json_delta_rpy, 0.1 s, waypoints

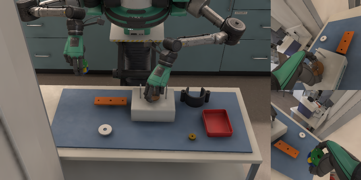R 448 -217 1008, -2 0 -100, 100 0 -2, 52, tips 15 13 124, 23 80 125, 7 80 125, -10 43 56, -22 42 51. L 505 83 919, -1 -1 -100, -86 51 0, 45, tips 16 -18 124, 24 -79 125, 6 -78 125, -10 -40 61, -21 -40 55. Base. Camera 1473 50 1808, -75 -3 -67, -4 100 -1

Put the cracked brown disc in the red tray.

{"right": {"position": {"x": -0.3, "y": 0.1, "z": 0.4}, "rotation": {"roll": -0.4, "pitch": -0.8, "yaw": 0.0}, "grip": 0.39, "thumb": {"thumb_x": 0.5, "thumb_y": 14.2, "thumb_z": -2.0}, "index": {"index_x": -1.0, "index_y": -8.0, "index_z": -1.0}, "middle": {"middle_x": -0.2, "middle_y": -6.8, "middle_z": -0.8}, "ring": {"ring_x": -0.4, "ring_y": -0.4, "ring_z": -0.5}, "little": {"little_x": 0.4, "little_y": 0.0, "little_z": 0.0}}, "left": {"position": {"x": 0.2, "y": 0.0, "z": 5.6}, "rotation": {"roll": 0.4, "pitch": 0.1, "yaw": -0.6}, "grip": 0.33, "thumb": {"thumb_x": 0.7, "thumb_y": -12.8, "thumb_z": -2.0}, "index": {"index_x": -1.1, "index_y": 9.2, "index_z": -0.9}, "middle": {"middle_x": 0.0, "middle_y": 7.1, "middle_z": -1.3}, "ring": {"ring_x": 0.0, "ring_y": 0.0, "ring_z": -3.0}, "little": {"little_x": 0.0, "little_y": 0.0, "little_z": -2.0}}, "base": {"forward": -0.1, "left": 0.2, "turn_left": 0.0}}
